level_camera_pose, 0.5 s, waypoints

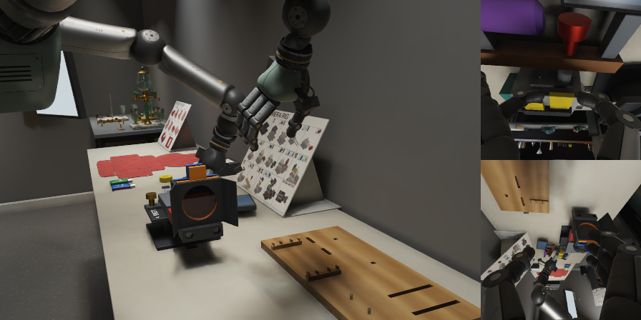R 52 128 822, -24 88 41, -86 0 -50, 80, tips 0 -50 145, 23 48 147, 0 48 147, -23 48 146. L -147 369 1261, -47 88 -8, 16 -1 -99, 44, tips 0 32 129, 23 -102 129, 0 -30 130, -23 -100 131. Base. Camera 406, -1 21 98, 100 5 0
R513532455476588541414500450080t500500500i500500500m500500500r500500500 L463592565453588492516499401044t500500500i500500500m500500500r500500500 B500500500

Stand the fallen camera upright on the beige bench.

Rr500499500 L463593565453588492516499401032t500492500i500500501m500507500r500498498
